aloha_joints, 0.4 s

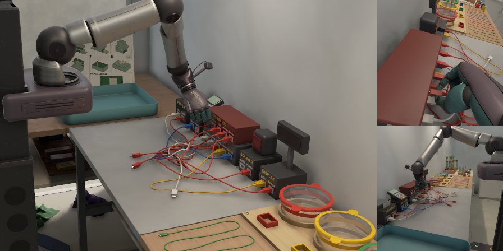R joints 9 71 41 88 88 -75 1, 599 39 101, 39 -1 -92, -16 -99 -5, 1, tips 10 38 123, 15 61 126, 6 45 63, -10 43 56, -22 42 51. Torso joints 811. Base. Camera -267 -1593 799, 41 84 -36, 91 -42 4
[0.163, 1.244, 0.713, 1.529, 1.531, -1.307, 0.020, 0.01, 0.010, 0.038, 0.123, 0.015, 0.061, 0.126, 0.006, 0.045, 0.063, -0.010, 0.043, 0.056, -0.022, 0.042, 0.051, 0.811, 0.000, 0.000, 0.000]

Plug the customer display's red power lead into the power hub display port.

[0.151, 1.233, 0.681, 1.601, 1.465, -1.299, 0.070, 0.09, 0.013, 0.031, 0.124, 0.015, 0.062, 0.126, 0.007, 0.044, 0.067, -0.010, 0.042, 0.060, -0.022, 0.041, 0.054, 0.811, 0.000, 0.000, 0.000]
